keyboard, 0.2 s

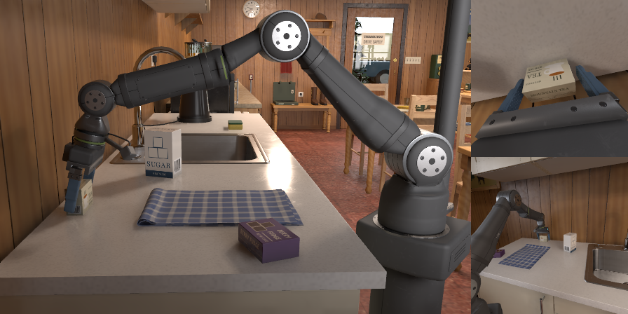R -340 303 905, -26 97 -1, 5 0 -100, 101. Camera 330, 0 23 97, 100 -1 0

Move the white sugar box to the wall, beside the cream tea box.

> d10 r20 w1
